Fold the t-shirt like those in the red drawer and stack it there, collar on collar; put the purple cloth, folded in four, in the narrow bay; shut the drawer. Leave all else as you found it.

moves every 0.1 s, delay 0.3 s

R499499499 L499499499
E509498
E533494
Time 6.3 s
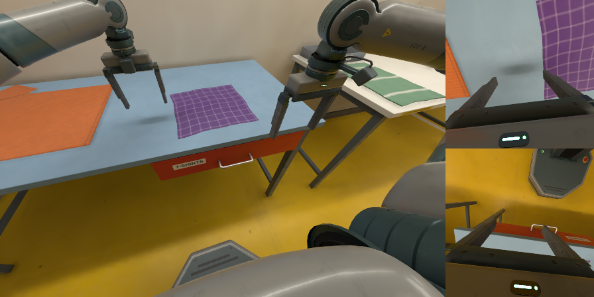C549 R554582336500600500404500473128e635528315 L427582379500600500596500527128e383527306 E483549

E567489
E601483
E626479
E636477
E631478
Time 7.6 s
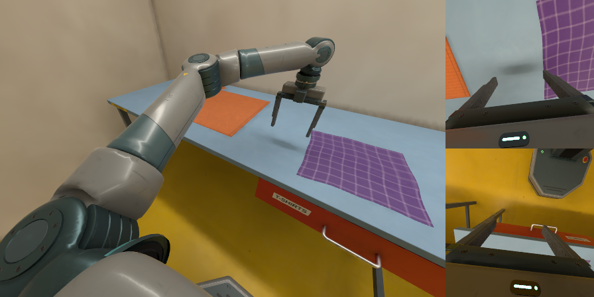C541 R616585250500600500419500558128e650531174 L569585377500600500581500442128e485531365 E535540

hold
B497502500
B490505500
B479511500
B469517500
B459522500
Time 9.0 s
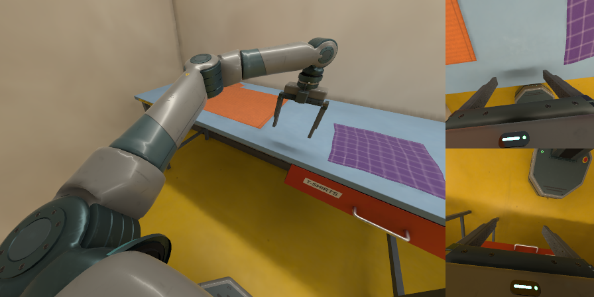C540 R616585250500600500419500559128e653531175 L570585376500600500581500441128e489530367 E535540

B457523500
B466518501
B476513500
B486507500
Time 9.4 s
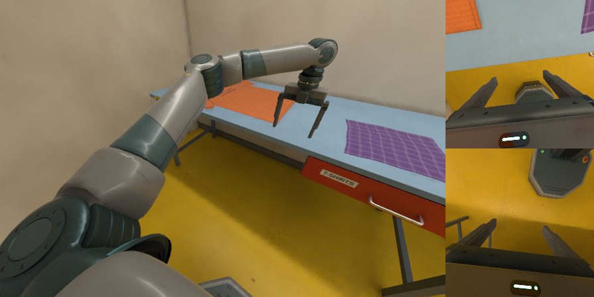C540 R616585250500600500419500559128e653532175 L570585376500600500581500441128e489531367 E535540

hold
hold
hold
hold
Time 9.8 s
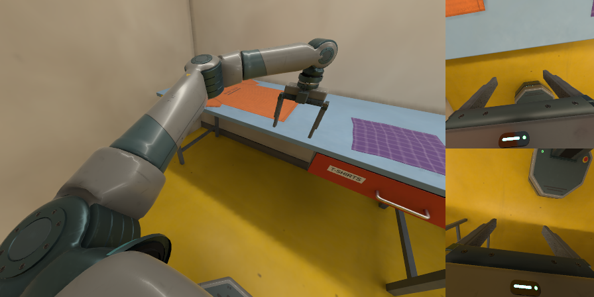C540 R616585250500600500419500559128e651532174 L570586377500600500581500441128e488531366 E535540

hold
hold
hold
hold
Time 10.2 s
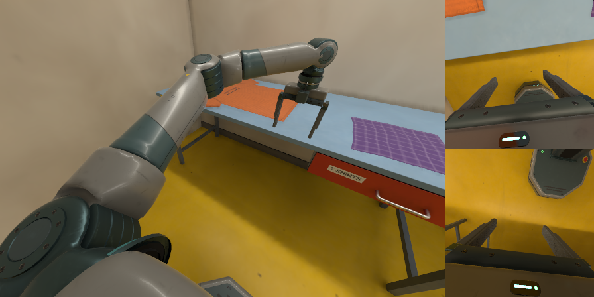C540 R616585250500600500419500559128e650531173 L570586376500600500581500441128e486531365 E535540

R499497500 L499498500
R498492500e500493502 L498492499e502494500
R498483500e500485502 L498483499e502486500
R499474500e500477502 L498474499e502477499
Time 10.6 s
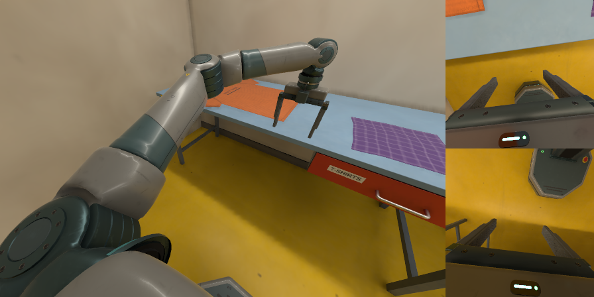C540 R616585250500600500419500559128e650531173 L570586376500600500581500441128e486531365 E535540

R499467499e500473502 L498467500e503473499
R499467499e500471502 L499467500e503472499
R499468500e500470502 L499468500e503472499
R499471500e500472502 L499471500e503473499
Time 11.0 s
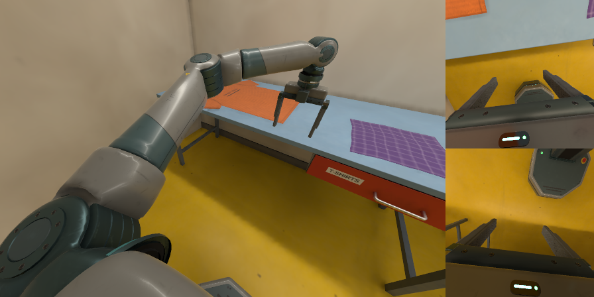C540 R616584250500600500419500559128e650532173 L570585376500600500581500441128e486531365 E535540

R499472500e500474502 L499473500e502475499
R498474499e501475502 L499474500e502476500
R498473499e501473502 L499473499e502475500
R498473499e501472501 L498473499e502474501
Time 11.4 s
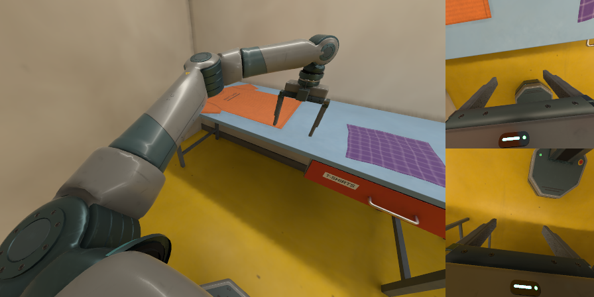C540 R616583250500600500419500559128e649532173 L570584376500600500581500441128e486531365 E535540

R499477500e501474501 L498478499e501476501
L498486500
hold
L499497500
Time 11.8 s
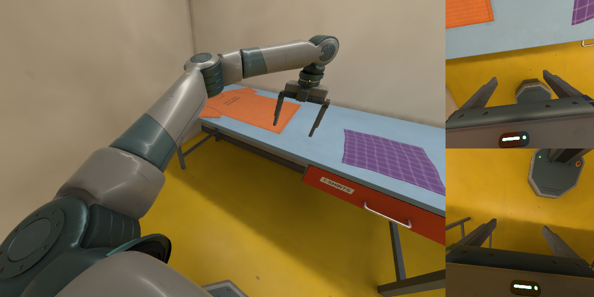C540 R616584250500600500419500559128e649532173 L570584376500600500581500441128e486531365 E535540

hold
hold
hold
hold
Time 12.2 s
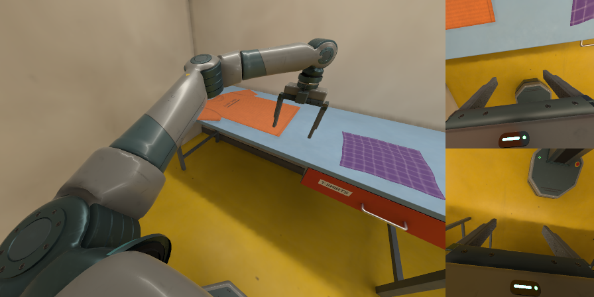C540 R616585250500600500419500559128e650532173 L570586376500600500581500441128e486531365 E535540

E498501
E484502
E457506
E422510
E389515
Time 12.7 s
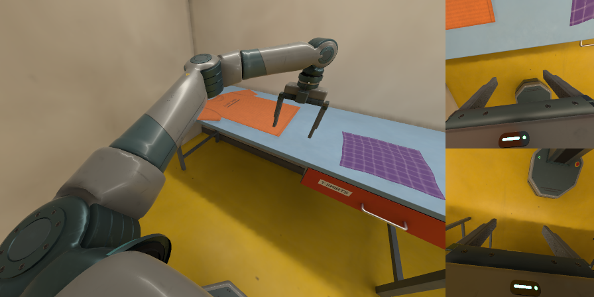C540 R616585250500600500419500559128e650532173 L570585376500600500581500441128e486530365 E535540

E366518
E355519
E359519
E376517
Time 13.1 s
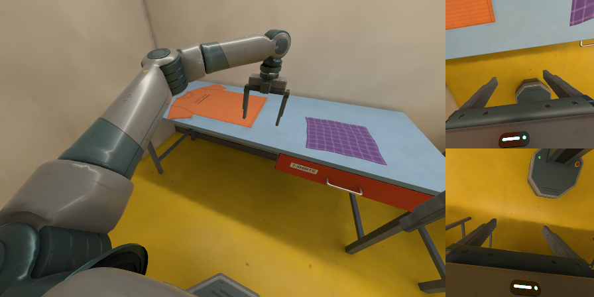C542 R607584279500600500407500536128e659531214 L530585390500600500593500464128e452530358 E520542

E405513
E442508
hold
hold
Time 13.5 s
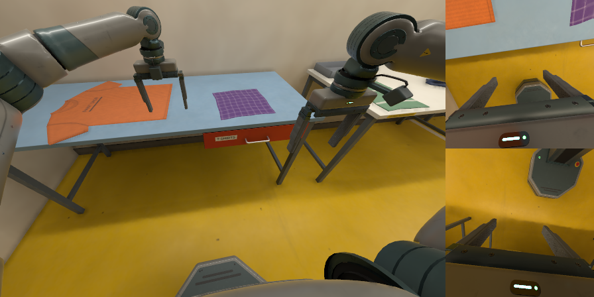C547 R560583332500600500402500479128e640529307 L436583382500600500598500521128e388528312 E487546

hold
hold
hold
hold
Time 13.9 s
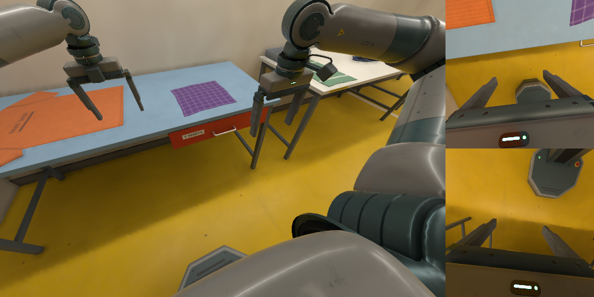C549 R539582343500600500408500460128e622529334 L407582367500600500592500540128e374528289 E475548

R497504504501504501460
R493510510501508503460
R489518519502514505460
R486524526503518507460
R483528531503521508465
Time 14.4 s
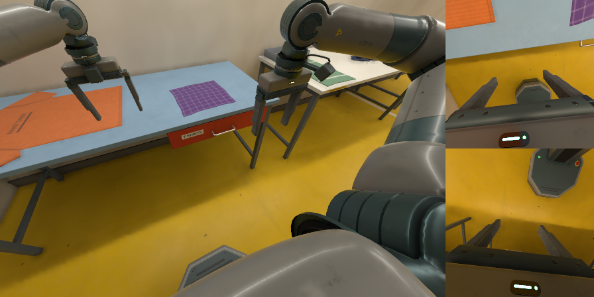C549 R538583344499600500408500461092e622529334 L406582367500600500591500540128e374528289 E475548

R482530533504522508500
R482531534504522509500
R482531534504522509500e497512505
R482531534504522509500
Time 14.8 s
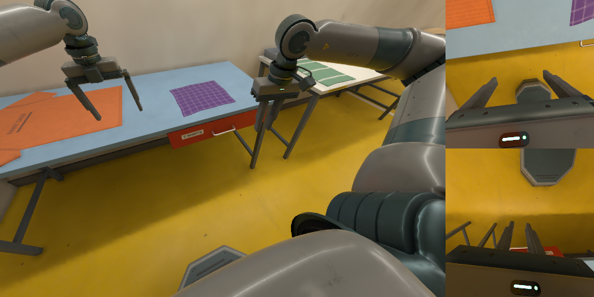C549 R534590352493600503403494479032e622532335 L406582367500600500591500540128e374528289 E475548

R483530534504523509500
R483530534504523509500
R483530535504523509500
R482530535504522509500
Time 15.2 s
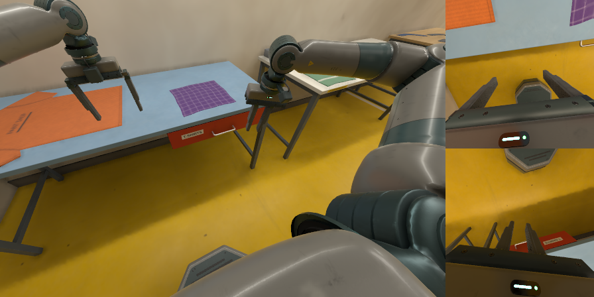C549 R529600363486599509401486502032e621536336 L406582367500600500591500540128e374527289 E475548

R482530535504522509500
R483530535504523509500e488512511
R483530535504523509500e486512512
R483530535504523509500e486511512
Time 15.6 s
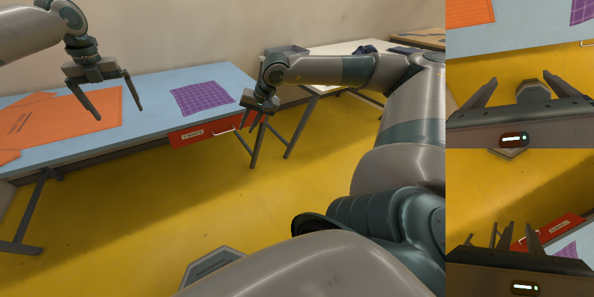C549 R524610374480597517406477525032e619540339 L406582367500600500591500540128e374527289 E475548

R483530534504523509500
R484530535504523508500
R484530535505523508500
R484530535505522509500
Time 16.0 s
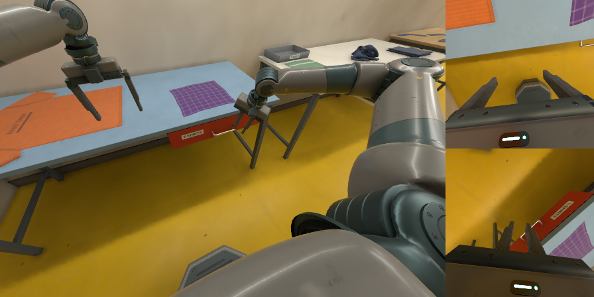C549 R519619385477594525417467545032e616544342 L406583367500600500591500540128e374527289 E475548

R484530535505522509500
R484529535504522509500
R484529535504523509500
R485527533504522508500
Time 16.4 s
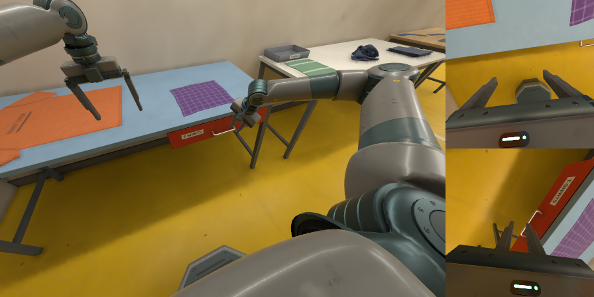C549 R515629396476591535433459562032e611548346 L406582367500600500591500540128e374527289 E475548

R486525530504520508500e474520513
R489520524503516506500e480514510
R491514518503512505500
R495508510
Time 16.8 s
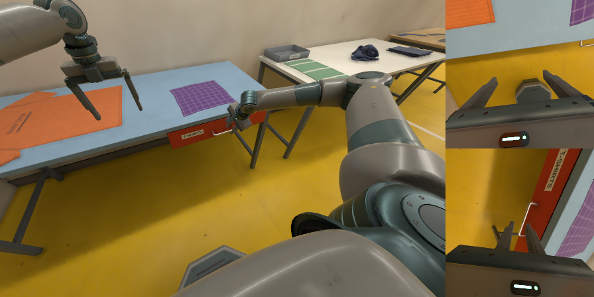C549 R510638407478587543454451574032e604555351 L406582367500600500591500540128e374527289 E475548

R497503505
hold
hold
hold
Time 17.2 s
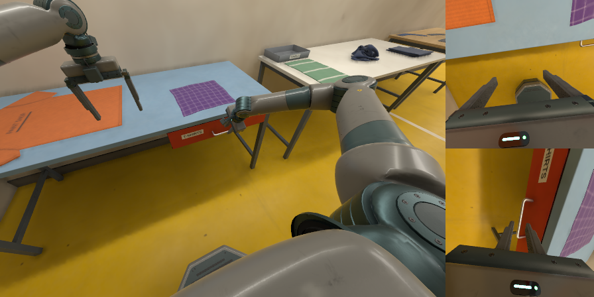C549 R508643413479585548466447578032e599559353 L406582367500600500591500540128e374527288 E475548

hold
hold
R499498498
R499497498
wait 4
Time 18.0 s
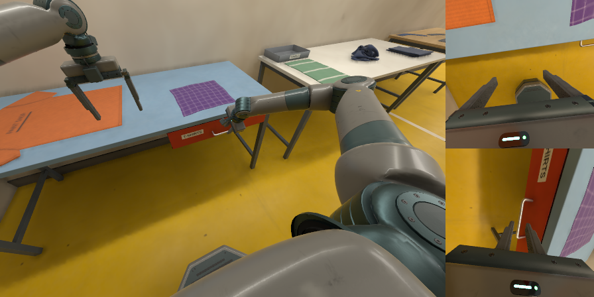C549 R508643413479585549466447578032e598559353 L406582367500600500591500540128e374527289 E475548

R499503501
R498508504
R496515508
R494520511
R493522513
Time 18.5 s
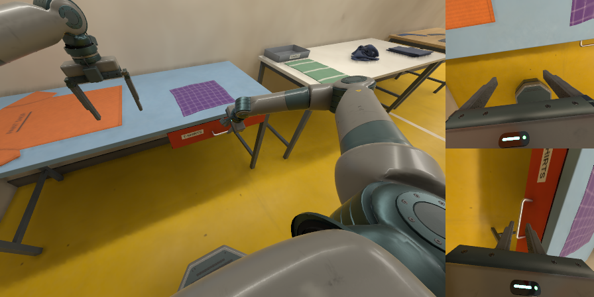C549 R508644413479585549466447578032e598559353 L406582367500600500591500540128e374527289 E475548

R493523513
R494522512
R494520511
R495517509
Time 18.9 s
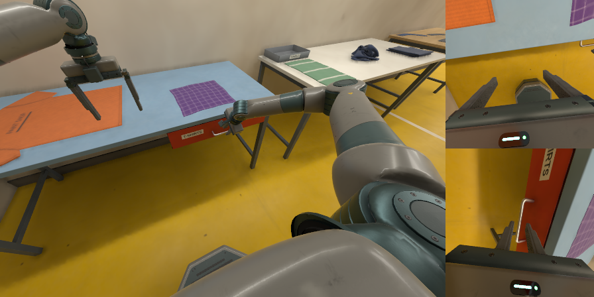C549 R506650417479585549466447578032e595562355 L406582367500600500591500540128e374527289 E475548

R496512507
R497507504
hold
hold
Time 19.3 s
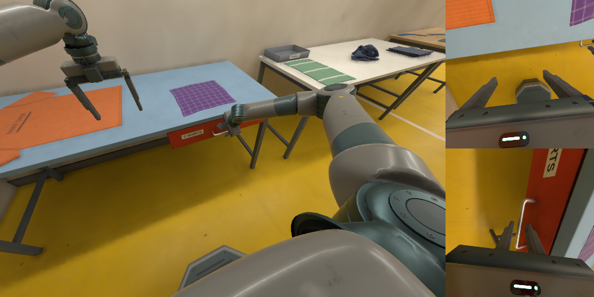C549 R504656421479585549466447578032e591566356 L406582367500600500591500540128e374527289 E475548

hold
hold
R500499499500500500468
hold
hold
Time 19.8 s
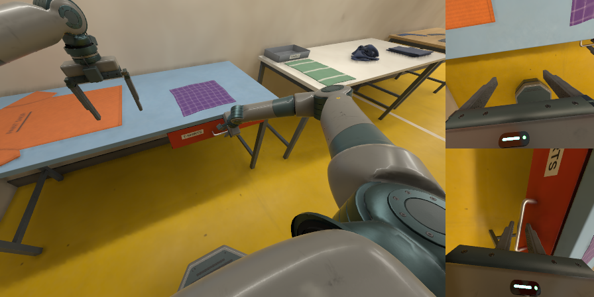C549 R504658422479585549466447578032e590567356 L406582367500600500591500540128e374527289 E475548

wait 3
R503498493
R506498486
R511498475e513498495
R515498465
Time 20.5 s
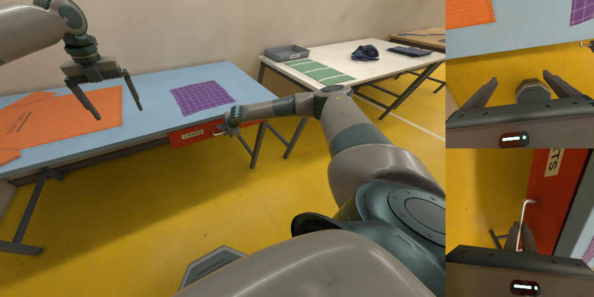C549 R504658422479585549466447578012e590567356 L406582367500600500591500540128e374527289 E475548

R517498459
R518498459
R518498459
R518498460
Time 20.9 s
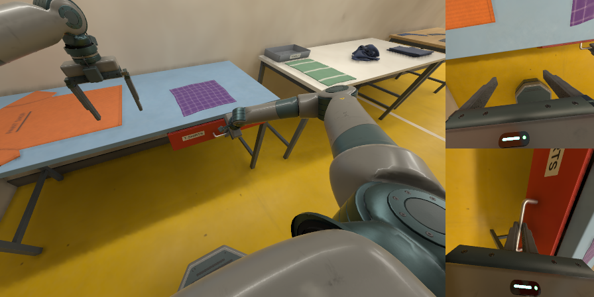C549 R506658416479585549466447578012e594567354 L407582366500600500591500540128e374527288 E475548

R518498459
R518498459e519500489
R518498459e519498489
R518498459
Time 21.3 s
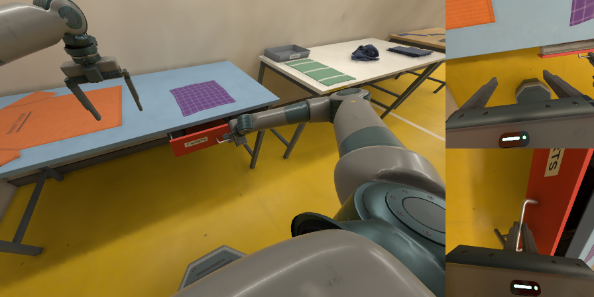C549 R511658404479584550466446577012e602568350 L406582366500600500591500540128e374527288 E475548

R518498459
R518498459
R518498459
R518498459
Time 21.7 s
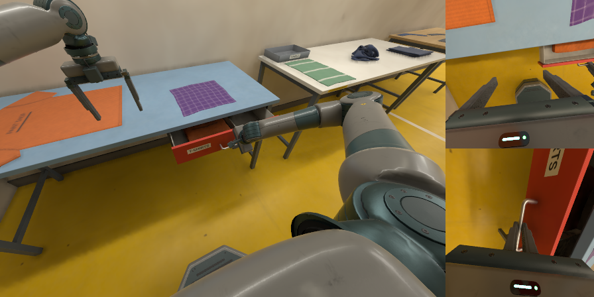C549 R517658392479584550466446577012e608568347 L406582366500600500591500540128e374527288 E475548

R518498459
R518498459
R518498460e516500487
R518498460e514499488
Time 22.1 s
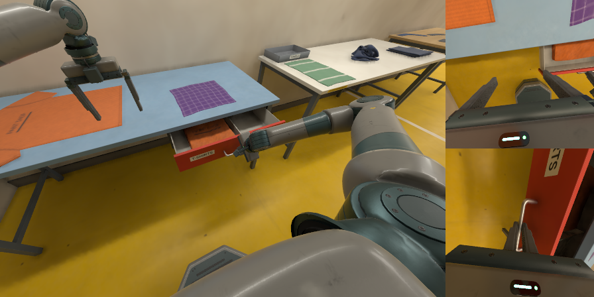C549 R522658380479584550466446577012e614569342 L406583366500600500591500540128e374527288 E475548

R517498462
R516498464
R513498470
R510498477
